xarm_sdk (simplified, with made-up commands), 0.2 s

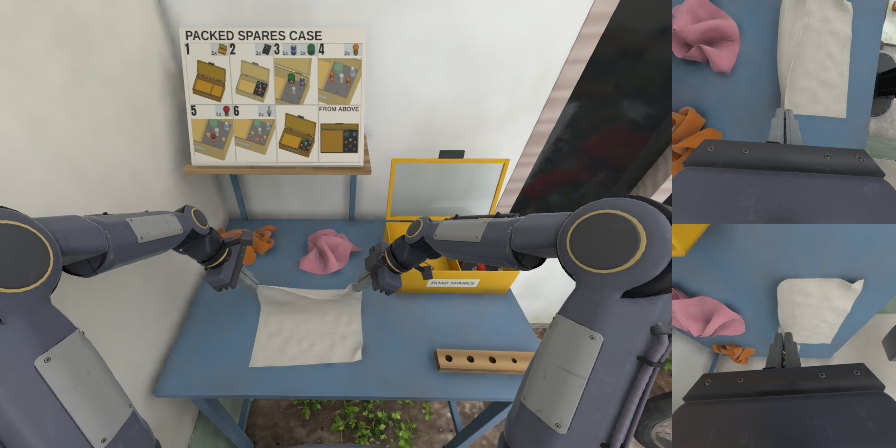R 484 -55 117, 8 58 -81, -100 0 -9, 2. L 476 203 131, 9 -39 -92, -99 0 -10, 1. Base. Head 0 41. Camera 57 0 697, 75 0 -66, 0 -100 0
right.set_servo_cartesian([483.7, -54.8, 116.7, -173.3, 35.2, -86.2])
right.set_gripper_position(15)
left.set_servo_cartesian([476.3, 203.2, 131.1, -173.6, -22.7, -92.5])
left.set_gripper_position(10)
base.move(0.0, 0.0, 0.0)
head.move(0.1, 41.4)

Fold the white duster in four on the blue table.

right.set_servo_cartesian([471.2, -54.5, 111.1, -171.0, 34.6, -84.9])
right.set_gripper_position(0)
left.set_servo_cartesian([461.8, 203.4, 125.4, -171.5, -22.7, -93.3])
left.set_gripper_position(0)
base.move(0.1, 0.2, 0.0)
